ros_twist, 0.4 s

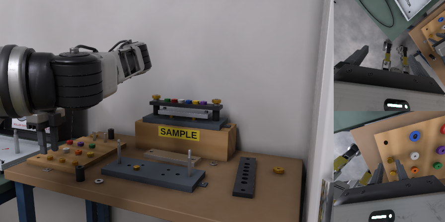R 423 -85 40, 0 0 -100, 82 -57 0, 34. L 367 167 244, 0 0 -100, 0 -100 0, 110. Base. Camera -522 -287 347, 96 -17 -21, -18 -98 0

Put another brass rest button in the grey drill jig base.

right_twist: {linear: {x: 0.006, y: 0.002, z: -0.030}, angular: {x: 0.00, y: 0.00, z: 0.00}}
right_gripper: {position: 0.034}
left_twist: {linear: {x: 0.000, y: 0.000, z: 0.000}, angular: {x: 0.00, y: 0.00, z: 0.00}}
left_gripper: {position: 0.110}
cmd_vel: {linear: {x: 0.000, y: 0.000}, angular: {z: 0.000}}
